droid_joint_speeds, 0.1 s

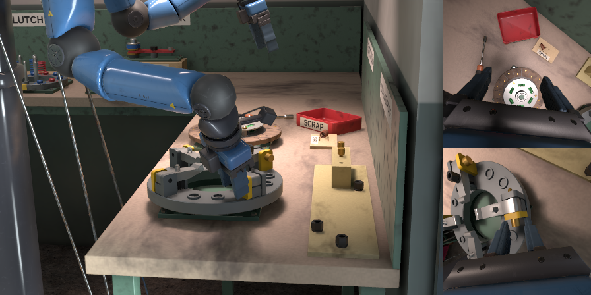R joints 41 -5 92 30 -97 114, 367 -316 81, 20 48 -85, 48 -81 -34, 30. L joints 17 10 108 6 -100 172, 534 334 244, 33 -1 -95, 13 -99 5, 94. Torso joints 845. Base. Camera 227 -1557 511, 9 96 -28, 99 -10 -2

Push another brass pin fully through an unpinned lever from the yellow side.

[0.08, -0.04, 0.11, -0.01, -0.09, -0.04, 0.68, -0.05, -0.03, 0.03, 0.00, 0.04, -0.18, 0.00, 0.000, 0.000, 0.000, 0.00]
